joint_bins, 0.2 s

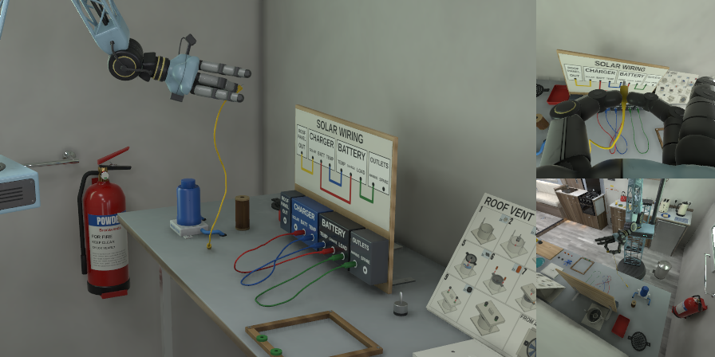R joints 11 10 13 140 38 -48 57, 696 -116 476, 85 -43 -30, -38 -90 21, 6, tips 0 -18 158, 30 116 164, 0 12 160, -30 121 161. Torso joints 660. Camera -490 -1793 780, 59 77 -25, 79 -61 0

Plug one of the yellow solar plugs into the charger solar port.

128 128 128 128 128 128 128 0 128 128 128 128 128 128 128 128 128 128 128 128 128
